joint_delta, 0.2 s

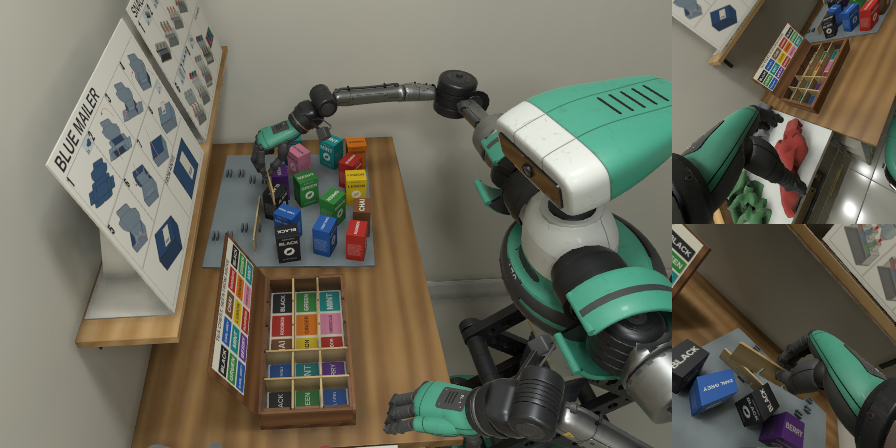R joints 100 87 -84 97 86 -45 5, 581 -450 172, 23 2 -97, 97 12 23, 0, tips 15 41 124, 24 53 125, 6 53 126, -10 43 56, -22 42 51. L joints 97 102 -59 130 115 -73 -9, 375 299 247, 0 -1 -100, -77 64 0, 96, tips 15 12 123, 21 -106 124, 4 -106 125, -13 -107 122, -28 -104 102. Torso joints 191. Base. Camera 571 683 1026, -10 -73 -68, -99 14 -1

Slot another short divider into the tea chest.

R484493512538593504379500t509548464i493473485m497473481r500499500l500500500 B500500500
